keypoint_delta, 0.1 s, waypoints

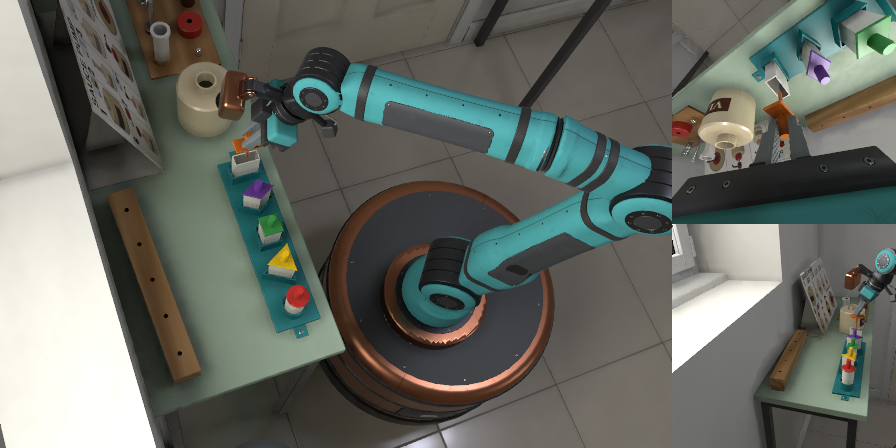R 42 1236 669, -46 89 -2, 5 0 -100, 14. Camera 1401, 15 91 38, 99 -16 0

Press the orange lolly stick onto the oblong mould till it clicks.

R500526500500499495499499509
